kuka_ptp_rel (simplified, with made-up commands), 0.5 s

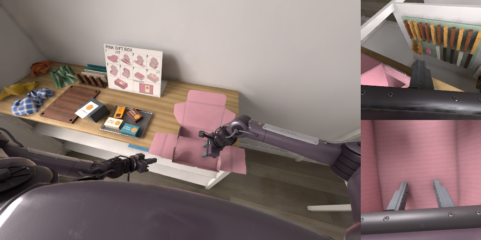R joints 65 36 -98 97 -54 -12 53, 411 -55 877, 0 31 -95, 100 0 0, 46. L joints 47 74 -123 112 22 -4 -96, 314 202 845, 49 -54 -68, 32 84 -44, 0. Torso joints 852. Base. Head 12 55. Camera 121 16 1553, 56 12 -82, 21 -98 0

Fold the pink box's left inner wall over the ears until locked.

R: GRIP(45.7)
L: PTP_REL {A1 0.26, A2 -0.09, A3 0.30, A4 0.09, A5 -0.48, A6 -0.23, A7 0.24}
L: GRIP(0.5)
